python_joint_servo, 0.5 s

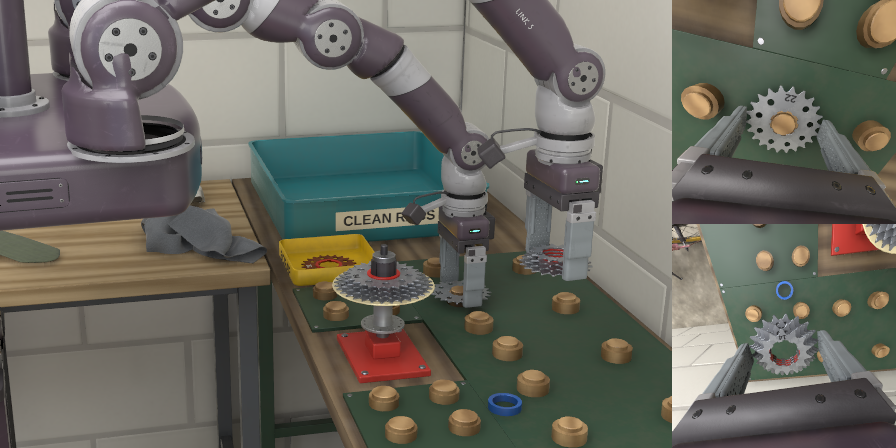R joints 1 51 21 65 0 43 -1, 559 -195 204, 0 0 -100, -1 100 0, 84. L joints -5 91 8 38 0 43 3, 583 144 27, 0 0 -100, 4 100 0, 92. Torso joints 889. Base. Camera -35 -1293 670, 26 91 -33, 96 -28 0
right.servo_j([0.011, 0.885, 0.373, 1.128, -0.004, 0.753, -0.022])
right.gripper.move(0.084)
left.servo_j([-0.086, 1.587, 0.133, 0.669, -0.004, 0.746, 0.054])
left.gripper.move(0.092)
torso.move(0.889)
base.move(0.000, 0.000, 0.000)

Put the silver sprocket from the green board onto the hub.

right.servo_j([0.011, 0.883, 0.373, 1.129, -0.004, 0.753, -0.022])
right.gripper.move(0.072)
left.servo_j([-0.087, 1.541, 0.152, 0.707, -0.005, 0.736, 0.054])
left.gripper.move(0.080)
